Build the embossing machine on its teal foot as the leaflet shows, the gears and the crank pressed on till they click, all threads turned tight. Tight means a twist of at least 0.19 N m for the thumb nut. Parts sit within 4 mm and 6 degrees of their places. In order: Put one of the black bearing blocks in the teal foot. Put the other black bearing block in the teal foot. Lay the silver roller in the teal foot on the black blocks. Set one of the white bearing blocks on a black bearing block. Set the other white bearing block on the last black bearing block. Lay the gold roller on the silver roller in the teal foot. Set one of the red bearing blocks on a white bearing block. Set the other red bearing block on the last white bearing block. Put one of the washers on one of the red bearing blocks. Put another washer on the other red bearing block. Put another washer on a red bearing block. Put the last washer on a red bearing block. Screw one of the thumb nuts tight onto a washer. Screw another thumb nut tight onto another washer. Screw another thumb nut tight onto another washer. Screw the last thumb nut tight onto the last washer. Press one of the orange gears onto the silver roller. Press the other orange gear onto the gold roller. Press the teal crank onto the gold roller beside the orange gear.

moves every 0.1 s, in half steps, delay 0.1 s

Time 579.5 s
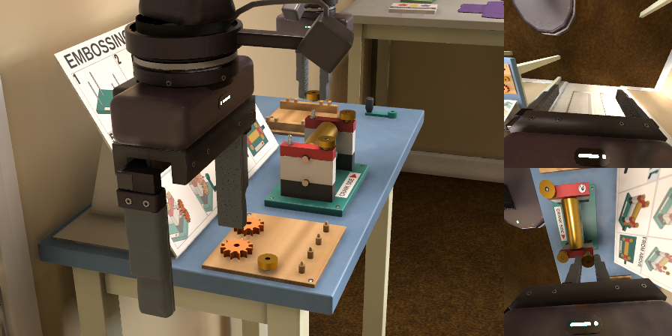C523 R522591529500600500406500535023e592493537 L490564357500600500465500406110e553475320

R503516500
R504512499
R503506500
hold
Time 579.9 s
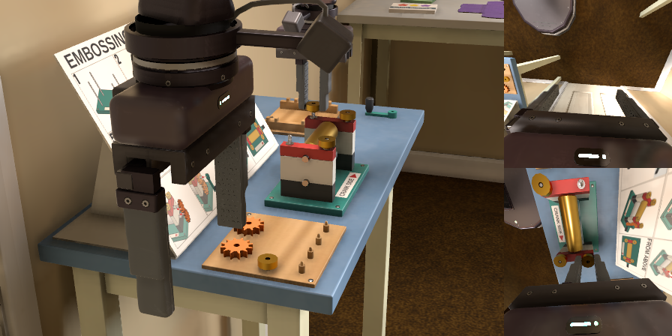C523 R522595529500600500406500535023e592496537 L490564357500600500465500406110e553475320

hold
hold
R503504500
R503508500500508500500e493518501
R503506500500544500500e498530507
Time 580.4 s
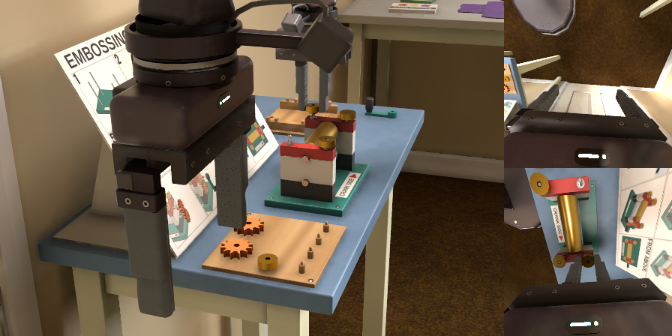C523 R522596530500600500406500535023e591496537 L490564357500600500465500406110e553475320

R503502500500582500500
R503500500500600500500e494514500
R503500500500602500500
R503500500500602500500
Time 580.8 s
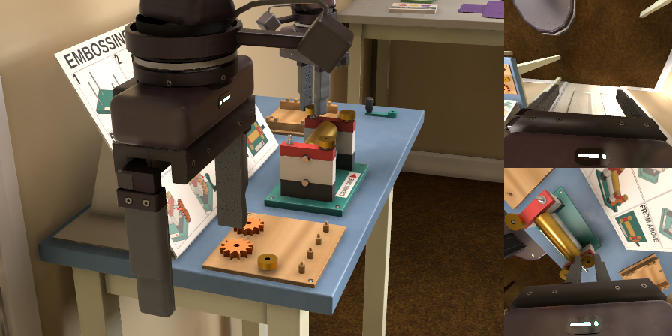C523 R522596530500600500444500583023e592500538 L490564357500600500465500406110e553475320

R503500500500602500500
R503500500500602500500
R503500500500602500500e497510500
R503500500500604500500e493498495
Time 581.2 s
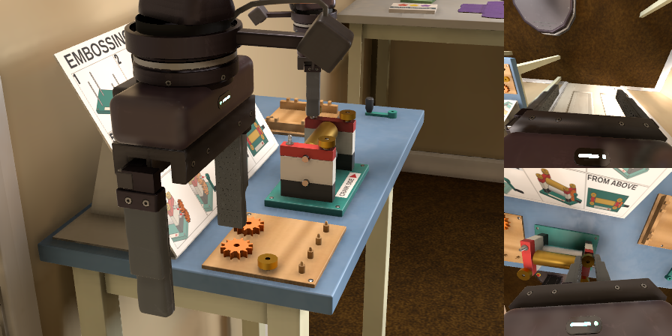C523 R522596530500600500519500598023e592505539 L490564357500600500465500406110e553475320

R504500499500604500500e493498495
R503500497500602500500e495502497
R503500497500602500500e493500495
R503500497500602500500
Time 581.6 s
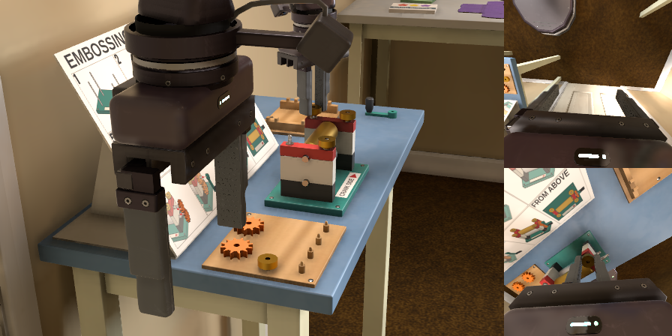C523 R522596530500600500583500556023e592504539 L490564357500600500465500406110e553475320

R502500499500602500500e495502497
R502500499500602500500e495500497
R502500499500602500500e493498495
R502500499500604500500e495502497
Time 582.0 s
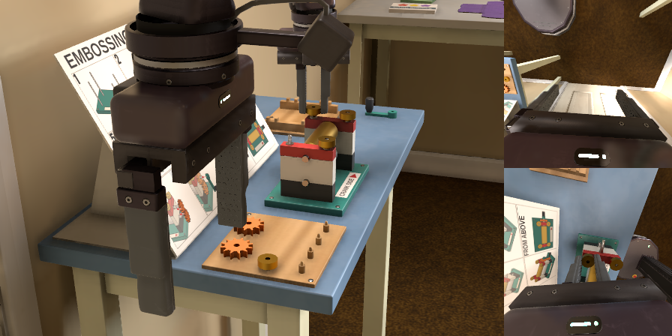C523 R522596530500600500598500481023e592504539 L490564357500600500465500406110e553475320

R502500499500604500500e496506498
R502500499500602500500e493498495
R502500499500602500500
R502500499500604500500e495502497
